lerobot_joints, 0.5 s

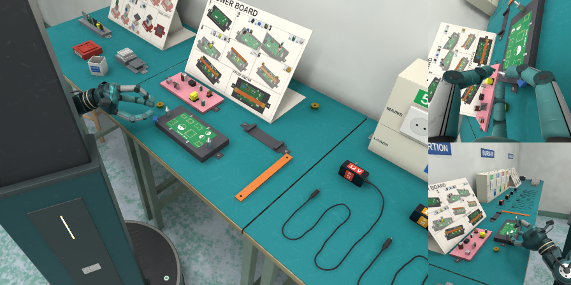R joints 21 -15 73 -112 -101 -59, 134 -280 85, -32 -91 -27, 9 26 -96, 26, tips 0 -21 152, 18 11 152, -19 11 152. Torso joints 804. Base. Camera -715 -174 754, 66 -24 -71, -36 -93 -2
{"j1.pos": 21.4, "j2.pos": -15.4, "j3.pos": 73.0, "j4.pos": -111.5, "j5.pos": -101.4, "j6.pos": -59.3, "grip.pos": 18, "thumb_x.pos": 0.0, "thumb_y.pos": -21.4, "thumb_z.pos": 152.3, "index_x.pos": 18.5, "index_y.pos": 10.7, "index_z.pos": 152.2, "middle_x.pos": -18.7, "middle_y.pos": 10.8, "middle_z.pos": 152.0, "t1.pos": 803.8, "forward.pos": 0.0, "left.pos": 0.0, "turn_left.pos": 0.0}

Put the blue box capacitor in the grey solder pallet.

{"j1.pos": 21.4, "j2.pos": -15.5, "j3.pos": 73.3, "j4.pos": -111.6, "j5.pos": -101.3, "j6.pos": -59.5, "grip.pos": 18, "thumb_x.pos": 0.0, "thumb_y.pos": -21.6, "thumb_z.pos": 152.4, "index_x.pos": 18.0, "index_y.pos": 10.2, "index_z.pos": 152.8, "middle_x.pos": -18.8, "middle_y.pos": 11.1, "middle_z.pos": 152.1, "t1.pos": 777.8, "forward.pos": -0.3, "left.pos": 0.0, "turn_left.pos": 0.0}
